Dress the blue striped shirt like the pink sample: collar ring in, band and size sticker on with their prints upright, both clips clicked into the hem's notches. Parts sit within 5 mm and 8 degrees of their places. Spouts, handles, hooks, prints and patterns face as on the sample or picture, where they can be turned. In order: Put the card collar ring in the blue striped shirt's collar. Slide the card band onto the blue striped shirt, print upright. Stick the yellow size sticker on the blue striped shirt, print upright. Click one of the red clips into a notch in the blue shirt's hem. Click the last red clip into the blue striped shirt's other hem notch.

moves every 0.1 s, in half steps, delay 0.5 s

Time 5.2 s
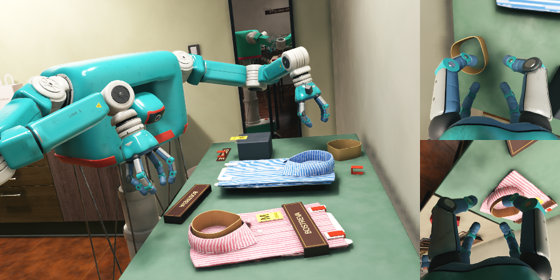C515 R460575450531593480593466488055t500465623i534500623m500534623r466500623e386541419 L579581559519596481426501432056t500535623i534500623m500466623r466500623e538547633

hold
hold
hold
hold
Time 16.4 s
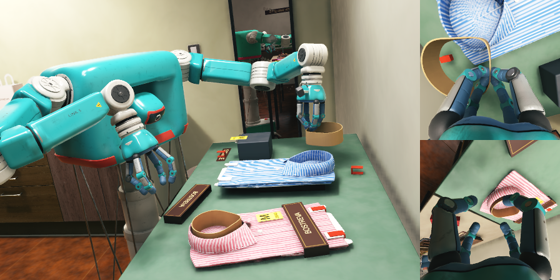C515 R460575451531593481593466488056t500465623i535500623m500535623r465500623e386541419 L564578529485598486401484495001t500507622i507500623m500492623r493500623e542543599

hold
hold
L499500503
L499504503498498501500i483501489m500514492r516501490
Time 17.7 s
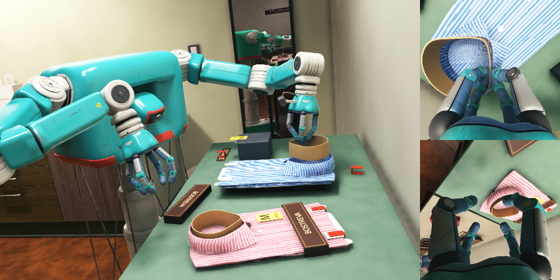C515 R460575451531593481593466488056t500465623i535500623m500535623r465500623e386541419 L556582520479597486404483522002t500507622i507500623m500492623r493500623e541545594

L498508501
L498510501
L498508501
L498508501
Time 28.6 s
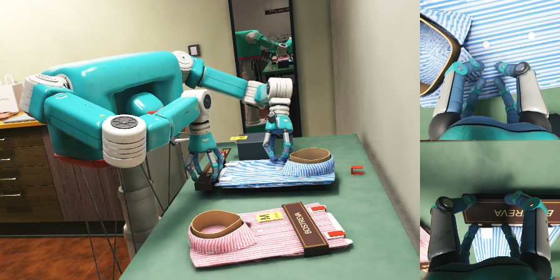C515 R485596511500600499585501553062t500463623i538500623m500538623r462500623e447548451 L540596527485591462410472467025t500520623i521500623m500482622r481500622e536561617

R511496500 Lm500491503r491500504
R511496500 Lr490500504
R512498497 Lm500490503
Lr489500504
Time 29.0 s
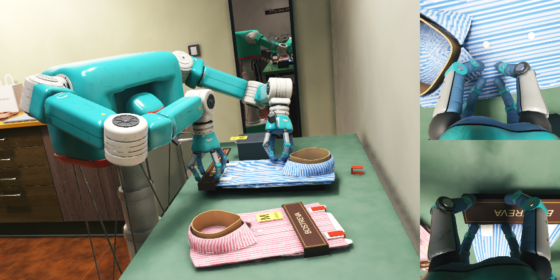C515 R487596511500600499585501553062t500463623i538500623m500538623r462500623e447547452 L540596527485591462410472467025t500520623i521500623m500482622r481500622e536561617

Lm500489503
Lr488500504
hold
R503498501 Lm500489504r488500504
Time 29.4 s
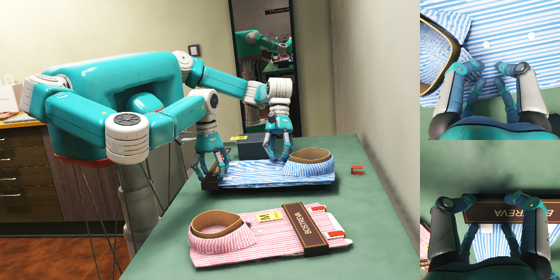C515 R489596510499600499585501553062t500463623i538500623m500538623r462500623e448547452 L540596527485591462410472467025t500520623i521500623m500482623r482500622e536561617

R511498500501500497500 Lm500489504r487500504
R520498496 Lm500488504
R530498494 Lr487500504
R534498494 Lr486500504
R536498493 L499510503
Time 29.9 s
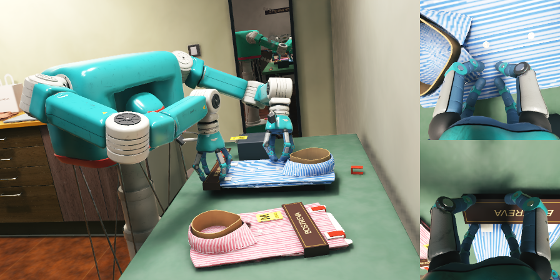C515 R490596510499600499585501553062t500463623i538500623m500538623r462500623e448547452 L540596527485591462410472467026t500520623i521500623m500481623r481500623e536561617

R536496493
R536496493 Lm500488503
R536498493
R534498494501500497500 Lr486500503
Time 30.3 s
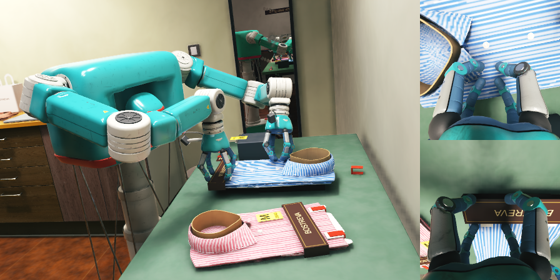C515 R494596509500600499585500553062t500463623i538500623m500538623r462500623e449546453 L540596527485591462410472467027t500520623i521500623m500480623r481500623e536561617

R533498495 Lr485500504
R528496494
R522496495
R518498496
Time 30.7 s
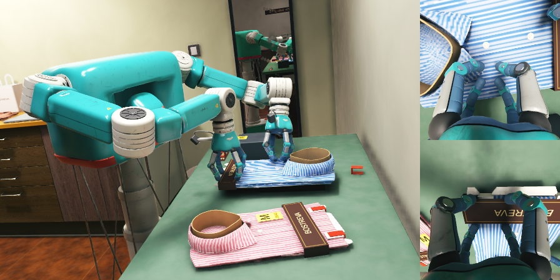C515 R503596507500600499585500553062t500463623i538500623m500538623r462500623e452545457 L540596527485591462410472467027t500520623i521500623m500480623r480500623e536561617

R517498499
hold
hold
Lm500489504
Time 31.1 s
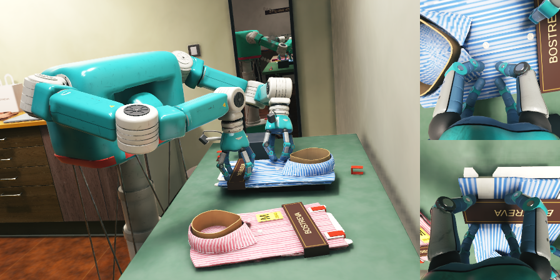C515 R508596506501600500585500553062t500463623i538500623m500538623r462500623e453544459 L540596527485591462410472467028t500520623i521500623m500479623r480500623e536561617

Lr485500504
hold
Rt500504499i492500498m500493498r507500498
Rt500496500i501500500m500502500r498500500
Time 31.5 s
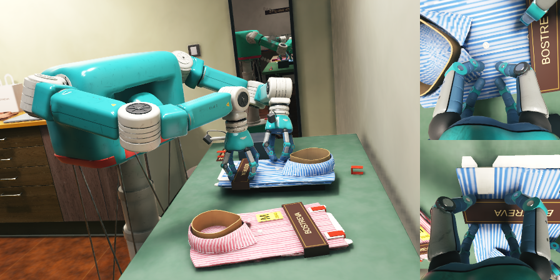C515 R510596506501600500585500553062t500463623i538500623m500538623r462500623e454543460 L540596527485591462410472467028t500520623i521500623m500479623r479500623e536561617

Rt500491500i508500500m500508500r492500500
Rt500490500i509500500m500510500r490500500
Rt500492500i509500500
Rt500497500i504500500m500504500r496500500
hold
Lm500489503
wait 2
R500486500 L499496503
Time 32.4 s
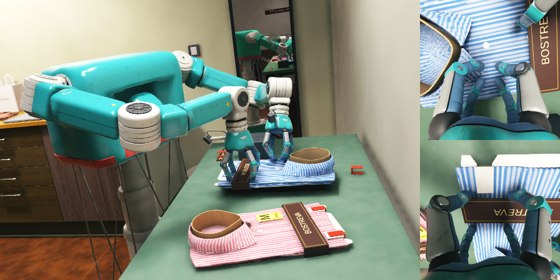C515 R510595506501600500585499553079t500454623i546500623m500546623r454500623e454543460 L540596527485591462410472467028t500520623i521500623m500479623r479500623e536561617

R501474497 L499480503
R498460496498500496500 L499466503
R494448492500500489500 L499454507501500497500m500504499r500500499
R486442478500500474500 L493452529504498485500m500509497r510500497
R480442463499500459500 L486456554509496474500r512500497e506476539
R477446462501500456500 L480462579512494467500m500506498r510500498e502474554
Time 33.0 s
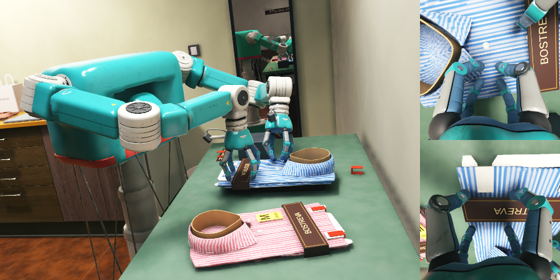C515 R510594505501600500585499553081t500453623i547500623m500547623r453500623e454543460 L540595527485591462410472467034t500520623i521500623m500473625r473500625e536561616

R480452469501500462500 L478464590514494463500
R486464478499500472500 L480468589513494464500r503500499
R491478484499500483500 L482474580511494469500
R497486493500500491500 L487480560509496476500
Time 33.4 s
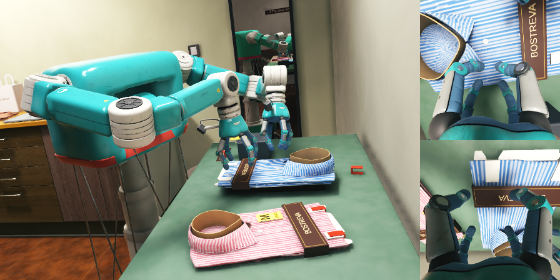C515 R509583502516599499584487553081t500453623i547500623m500547623r453500623e451539454 L540586531492593465409479465032t500520623i521500623m500475625r472500625e538556618

L492486536507498486500
L495492519503498492500
hold
hold
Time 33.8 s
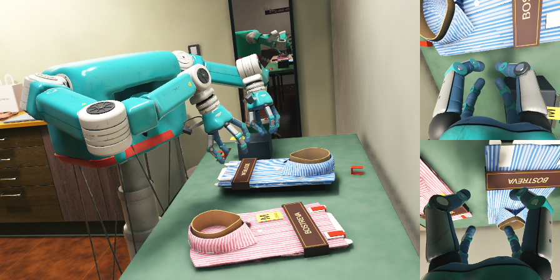C515 R506574495540592499578466553081t500453623i547500623m500547623r453500623e441537441 L536579550519595474408507461028t500520623i521500623m500479623r479500623e538549630

hold
B500500502
B499500508
R498498501 B498500519
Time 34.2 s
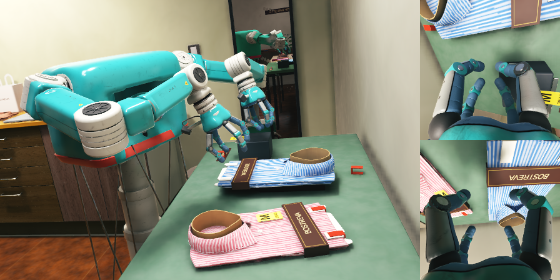C515 R506573494542591499577464553081t500453623i547500623m500547623r453500623e439537439 L535576557529593478411518459028t500521623i521500623m500479623r479500623e538545636

B497500530
B496501539
R499498503 L499498503 B495502546
B494504554
R501498502 B494505562
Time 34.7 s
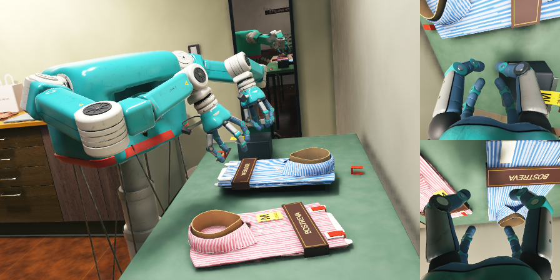C515 R506573495542591500577465553081t500453623i547500623m500547623r453500623e440537439 L535577558529593478411518459028t500521623i521500623m500479623r479500623e537545637

B493507570
R501498502500498500500 L501498502 B492509577
B491511582
B491513587
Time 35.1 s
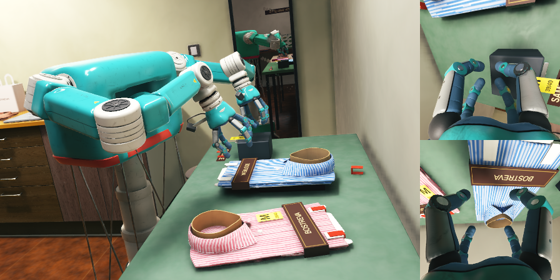C515 R511573506542591505569464563081t500453623i547500623m500547623r453500623e454537443 L531577572532593482417518448028t500521623i521500623m500479623r479500623e522545653

R501498502 L498498501 B491515588
B490518589
B490520589
L500498500 B490522591
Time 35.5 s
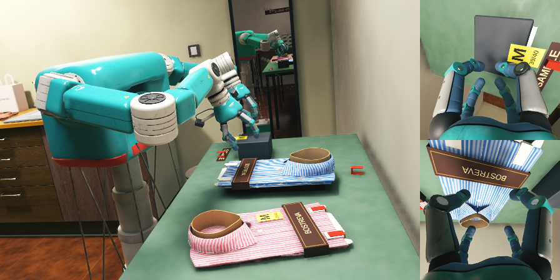C515 R515573522541591512558465573081t500453623i547500623m500547623r453500623e468537449 L524577590534593487426518435028t500521623i521500623m500479623r479500623e505545667

B492525590
B493527588
B495529581
B497531576
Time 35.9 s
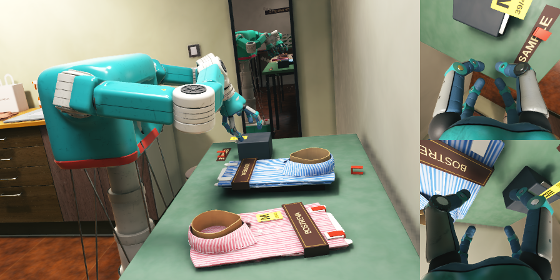C515 R518573544537591521540465585081t500453623i547500623m500547623r453500623e488537463 L511577613536593495443518420028t500521623i521500623m500479623r479500623e475545683

B500533570
B501535551
L502498499 B502536532
B502538522
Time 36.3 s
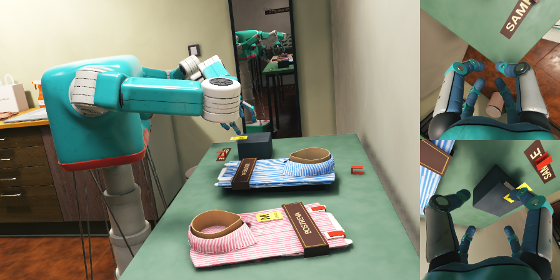C515 R515573565532591528521465591081t500453623i547500623m500547623r453500623e502537479 L494577630536593503461518410028t500521623i521500623m500479623r479500623e443545691

R497496497 B502539511
L500498500
hold
hold
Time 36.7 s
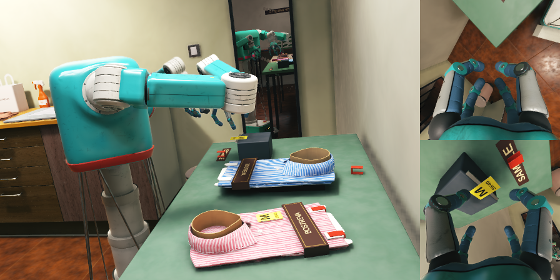C515 R510573584526591533503465594081t500453623i547500623m500547623r453500623e515537498 L477577644535593509479518404028t500521623i521500623m500479623r479500623e413545694

hold
hold
R500498500500502500500
hold
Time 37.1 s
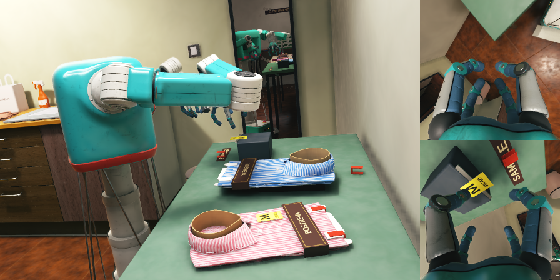C515 R509573586524591534500465594081t500453623i547500623m500547623r453500623e517537500 L474577646535593511482518403028t500521623i521500623m500479623r479500623e411545694

hold
hold
R496500500494496496500t500507500i494500500m500493500r507500500 B500500500
R493504499487490490500t500512500i488500500m500488500r512500500
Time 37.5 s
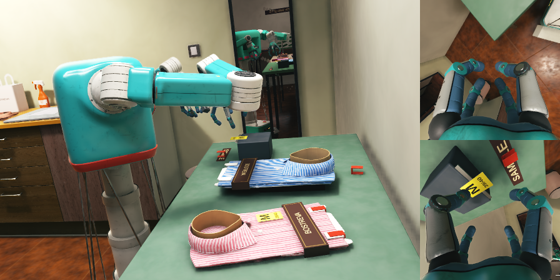C515 R509573586524591534500465593081t500453623i547500623m500547623r453500623e517537500 L474577646535593511482518403028t500521623i521500623m500479623r479500623e411545694

R485506500480484485500t500512500i488500500m500488500r512500500
R487510495472480480500t500512500i488500500m500488500r512500500 L499498498
R486514493464476477500t500512500i488500500m500488500r512500500 L504498498
R482516495459472476500t500512500i487500500m500488500r512500500
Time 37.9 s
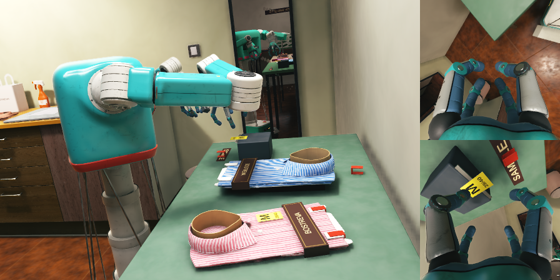C515 R509573586525591534501465594081t500453623i547500623m500547623r453500623e517537500 L474577646535593511482518403028t500521623i521500623m500479623r479500623e411545694

R479516496457470477500m500491500
R480516498456472480500t500506498i489500497m500490497r510500497e481460563 L496496500
R483514501460474483500t500503500i496500500m500496500r503500500e476454565 L498498501
R485512500466478487500t500506498i491500497m500491497r508500497e477460553
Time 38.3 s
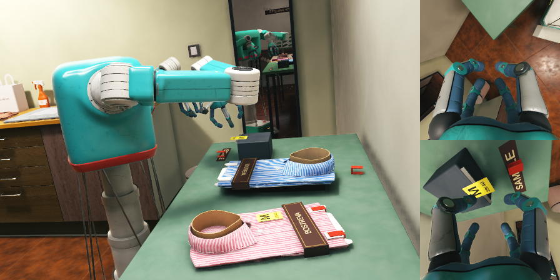C515 R507575586531592524487480597057t500466623i536500623m500535623r465500623e516534507 L474577646535593511483518403028t500521623i521500623m500479623r479500623e411545693

R488508497474484491500t500513495i482500492m500482492r517500492e482468538
R492504497482492495500t500501500i497500499m500497499r503500499e484476529
R497500499490496498500t500506498i491500496m500491496r509500497
Rt500493504i510500505m500510505r491500505
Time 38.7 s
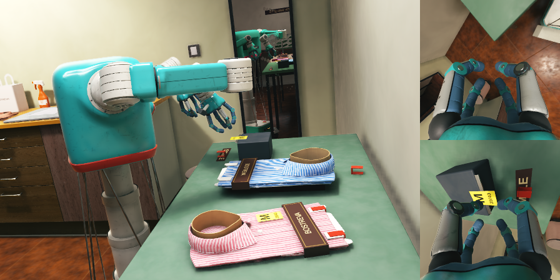C515 R504580584544590502466515593033t500477623i523500623m500524623r476500623e513527519 L474576646535593511482518403028t500521623i521500623m500479623r479500623e411545693

Ri509500504
R498496501
hold
Rt500499500
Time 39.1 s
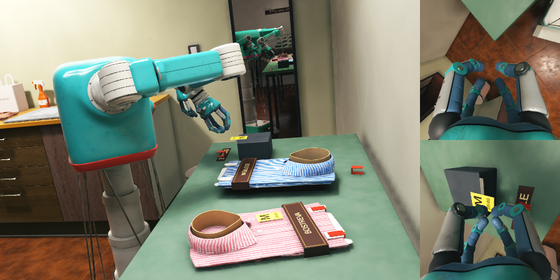C515 R502582584552585490457536583011t500487620i510500618m500511618r489500618e509519529 L474576646535593511482518403028t500521623i521500623m500479623r479500623e411545694

hold
hold
R502512499
R505526502
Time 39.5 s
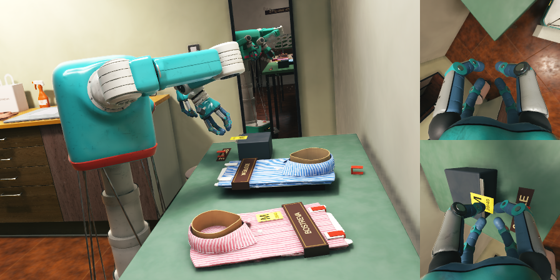C515 R502582584552585489456538582025t500480623i519500623m500519623r481500622e508519529 L474577646535593511482518403028t500521623i521500623m500479623r479500623e411545693

R510530502
R513528501
R516516497
R518504496502500499500
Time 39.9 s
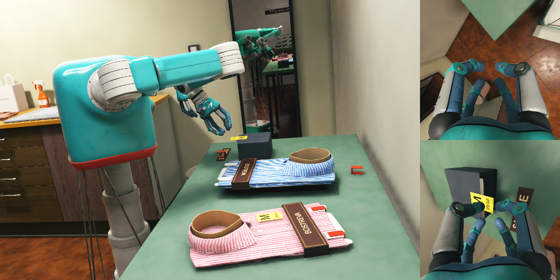C515 R502582584552585489456538582027t500480623i520500623m500520623r480500623e508519529 L474577646535593511482518403028t500521623i521500623m500479623r479500623e411545693

R519498494
R517498495
hold
hold
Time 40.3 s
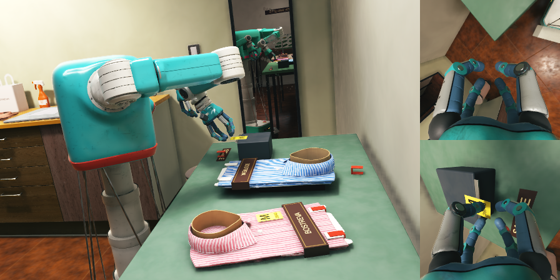C515 R504589585552585489456538582027t500480623i521500623m500520623r480500623e508523529 L474577646535593511482518403028t500521623i521500623m500479623r479500623e411545693

hold
hold
R500494500t500504500i496500500m500496500r503500500
R502490499497502499500t500505500i495500500m500495500r504500500
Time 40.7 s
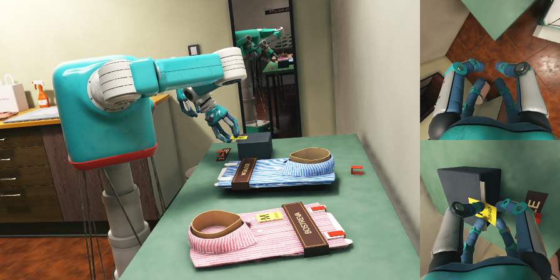C515 R509590584552585489457537582027t500480623i521500623m500520623r480500623e509523527 L474577646535593511482518403028t500521623i521500623m500479623r479500623e411545693

Rt500505500i495500500m500495500r504500500
R498496501500500500500t500505500i495500500m500495500r505500500
Rt500505500i495500500m500495500r505500500
Rt500505500i495500500m500495500r505500500
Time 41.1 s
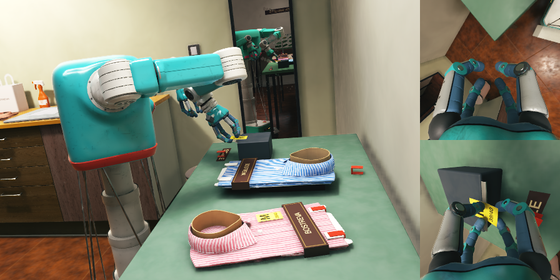C515 R509590584552585489456537582027t500480623i521500623m500520623r480500623e509523527 L474577646535593511482518403028t500521623i521500623m500479623r479500623e411545693

Rt500505500i494500500m500494500r505500500
Rt500505500i494500500m500494500r505500500
Rt500505500i494500500m500494500r505500500
Rt500505500i494500500m500494500r505500500
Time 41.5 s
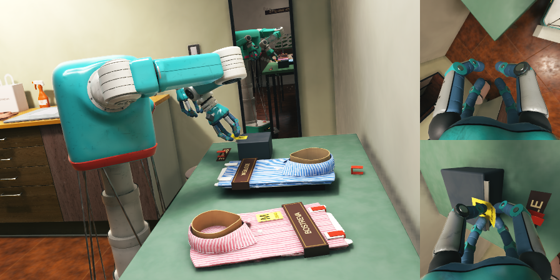C515 R509589584552585488457538582017t500485623i516500623m500516623r484500623e509522527 L474577646535593511482518403028t500521623i521500623m500479623r479500623e411545693

Rt500500499i498500499m500499499r506500500
R499498498t500500499r506500500
Rt500507497i491500495m500490495r507500496
Rt500511494i485500491m500484491r513500491
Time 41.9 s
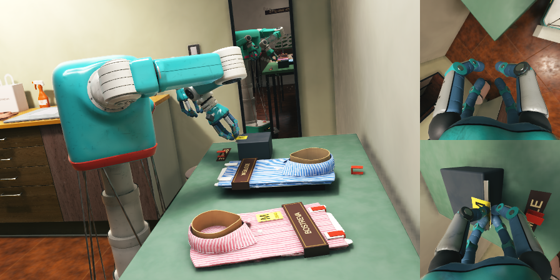C515 R509589584552585488457538582006t500491623i510500624m500510624r489500623e509522527 L474577646535593511482518403028t500521623i521500623m500479623r479500623e411545693

Rt500514492i480500488m500480488r517500487
hold
Rr516500489
hold
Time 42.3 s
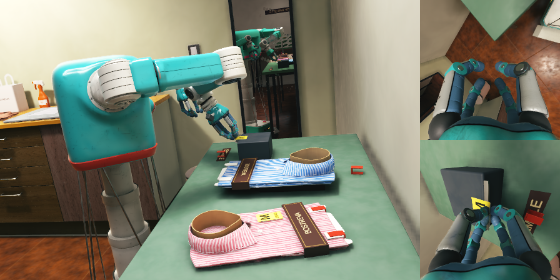C515 R509589584552585488457538582004t500492624i508500624m500509624r492500625e509522527 L474577646535593511482518403028t500521623i521500623m500479623r479500623e411545693

hold
R497482499
R497466499
R497456499
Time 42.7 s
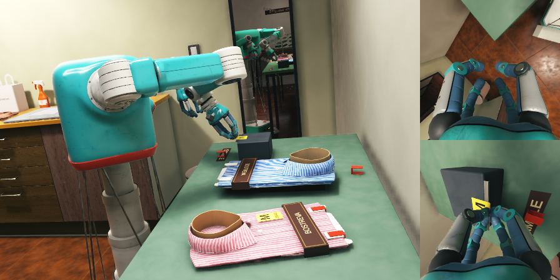C515 R509589584552585488457538582000t500494623i506500623m500507623r493500623e509522527 L474577646535593511482518403028t500521623i521500623m500479623r479500623e411545693

R500454496
R503454481501500502500
R508456459500500504500
R517474425501500506500
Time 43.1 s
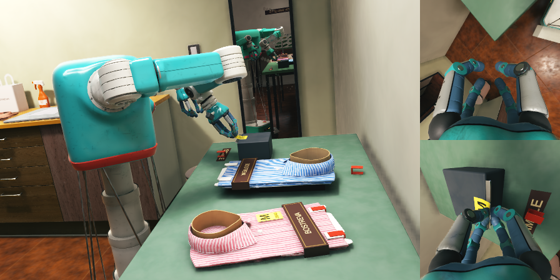C515 R509586584552585488457538582000t500494623i506500623m500506623r493500623e509522527 L475577646535593511482518403028t500521623i521500623m500479623r479500623e411545693

R523490398501500506500
R526498384501500508500e529488381
R526500384501500508500e518488376
R524500385501500508500e507486370
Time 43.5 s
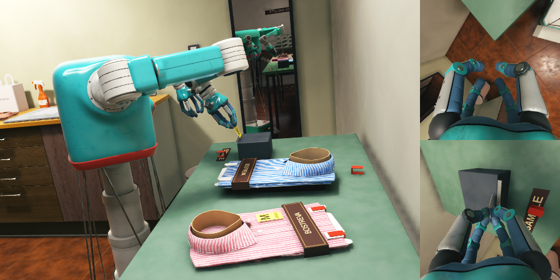C515 R510577581551585488456537582000t500494623i506500623m500506623r493500623e511516524 L474577646535593511482518403028t500521623i521500623m500479623r479500623e411545693

R525498387501500508500e494490372
R527498386501500508500
R527502386501500508500
R527508386501502508500
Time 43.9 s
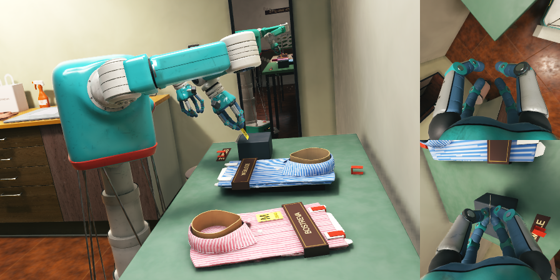C515 R515575559546588490454534582000t500494623i506500623m500506623r493500623e517513503 L475576646535593511482518403028t500521623i521500623m500479623r479500623e411544693

R526512388501502508500
R523518394501500508500
R521524403501500506500
R516522426500500504500
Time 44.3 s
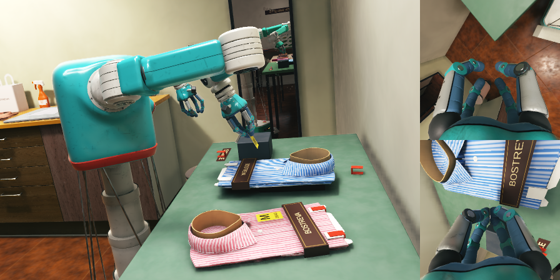C515 R521576533541591491452530583000t500494623i506500623m500506623r493500623e516510474 L475576646535593511482518403028t500521623i521500623m500479623r479500623e411544693

R510516452
R504506479
R501500493
R500498500500500500500
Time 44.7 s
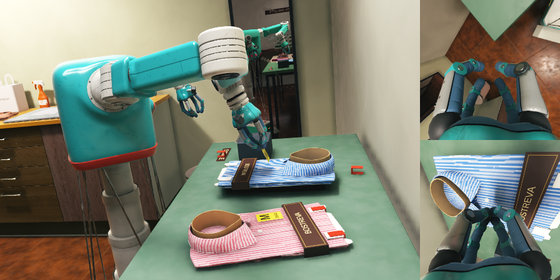C515 R526580510535593492451525583000t500494623i506500623m500506623r493500623e505509447 L474577646535593511482518403028t500521623i521500623m500479623r479500623e411545693

hold
hold
hold
R498508501502500504500
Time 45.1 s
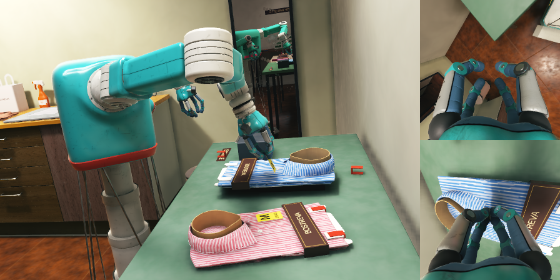C515 R528583501534594492450525583000t500494623i506500623m500506623r493500623e498509438 L474577646535593511482518403028t500521623i521500623m500479623r479500623e411545693

R496520502502500510500
R492520501504500520500
R487514501506500530500
R486516502509500535500
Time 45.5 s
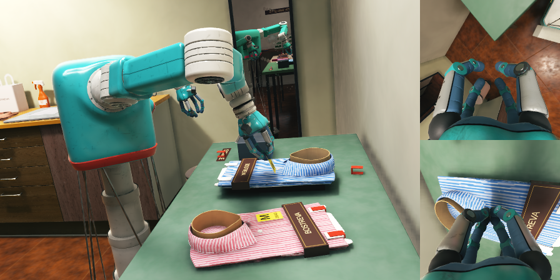C515 R528583501534594492450525583000t500494623i506500623m500506623r493500623e498509438 L474577646535593511482518403028t500521623i521500623m500479623r479500623e411545693

R487518501508500538500e508502508
R492520501508500538500
R495520502509500535500m500482489
R496518500506500530500
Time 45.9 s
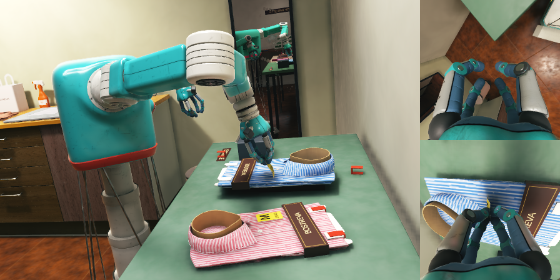C515 R527587502523597495448517584000t500494623i506500623m500506623r493500623e499510438 L474577646535593511482518403028t500521623i521500623m500479623r479500623e411545693

R497512499504500520500
hold
R497500499501500502500
hold
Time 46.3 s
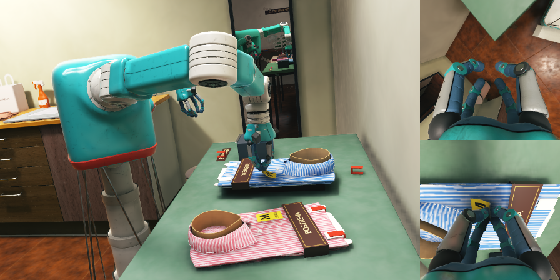C515 R524592502495600501446496584000t500494623i506500623m500506623r493500623e500511440 L474577646535593511482518403028t500521623i521500623m500479623r479500623e411544693

hold
R502500499500502500500t500515491i479500486m500479486r519500487
R503504501501504502500t500521485i471500477m500471477r527500478
R501506502500504500500t500522484i469500475m500469475r529500476
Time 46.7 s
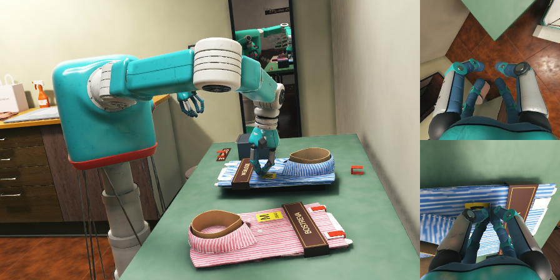C515 R524594502482598504447487584000t500494623i506500623m500506623r493500623e502514441 L474577646535593511482518403028t500521623i521500623m500479623r479500623e411544693

R498506501
R497506499
R497506499i470500475
R497506499
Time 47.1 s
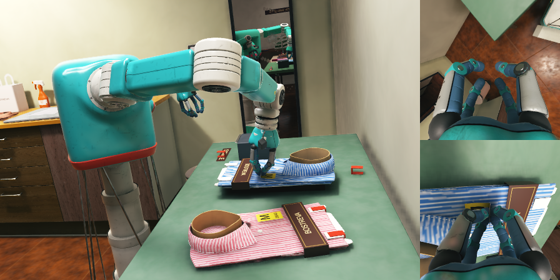C515 R524595502482598504448486584000t500494623i506500623m500506623r494500623e502515442 L474576646535593511482518403028t500521623i521500623m500479623r479500623e411544693

hold
hold
Rt500501500i501500499m500501499r501500500
Rt500501500i505500500m500505500
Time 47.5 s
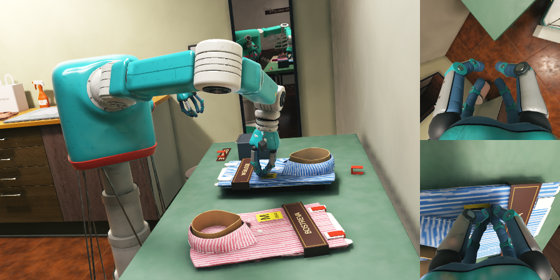C515 R524596503482598504449487585000t500495623i506500623m500506623r494500623e502515442 L474576646535593511482518403028t500521623i521500623m500479623r479500623e411544693

Rt500501500i506500500m500506500
Ri506500500m500506500r501500500
Ri506500500m500506500
Ri506500500
